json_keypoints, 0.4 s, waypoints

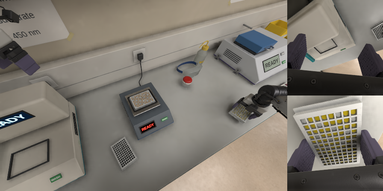R 638 -459 43, 0 0 -100, -59 -81 0, 81. L 378 463 380, 0 0 -100, 0 -100 0, 94. Base. Camera 228 19 608, 53 15 -84, 27 -96 0
{"right": {"points": [637.5, -459.2, 163.2, 667.4, -418.5, 43.2, 607.9, -499.9, 43.1]}, "left": {"points": [377.8, 462.8, 500.2, 377.9, 405.8, 380.2, 377.7, 519.8, 380.1]}, "base": [0.0, 0.0, 0.000]}

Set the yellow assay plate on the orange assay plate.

{"right": {"points": [605.6, -343.3, 237.3, 632.4, -306.4, 117.3, 578.8, -379.8, 117.2]}, "base": [-0.1, 0.1, 0.000]}
